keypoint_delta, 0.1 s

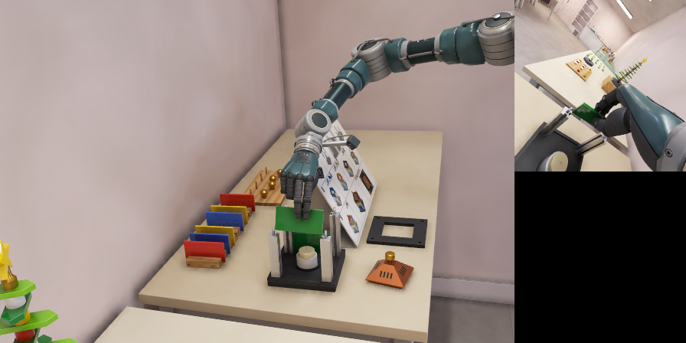R 55 532 1092, -19 93 -33, -22 -37 -90, 2, tips 15 38 124, 24 55 125, 7 55 125, -10 42 56, -22 41 51. Base. Camera 714, -3 36 93, 100 9 0

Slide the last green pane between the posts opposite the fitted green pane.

R500507501497499494499502502t501509497i499495498m500495498r500500500l501499501 B500500500
